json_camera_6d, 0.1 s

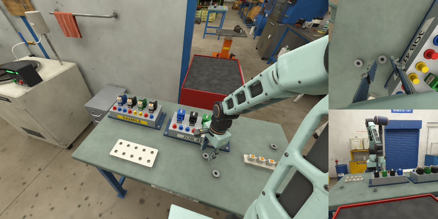R 210 207 644, 0 73 69, -39 -63 67, 48. Base. Head 17 44. Camera 640, 0 -72 -69
{"arm": {"position": [0.210, 0.207, 0.644], "rotation": [-0.921, 0.267, -0.283, -0.389, -0.632, 0.671], "gripper": 0.048}, "base": [0.000, 0.000, 0.000], "head": [0.292, 0.763]}

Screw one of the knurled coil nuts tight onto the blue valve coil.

{"arm": {"position": [0.208, 0.214, 0.646], "rotation": [-0.921, 0.267, -0.283, -0.389, -0.632, 0.670], "gripper": 0.048}, "base": [0.000, 0.000, 0.000], "head": [0.292, 0.763]}
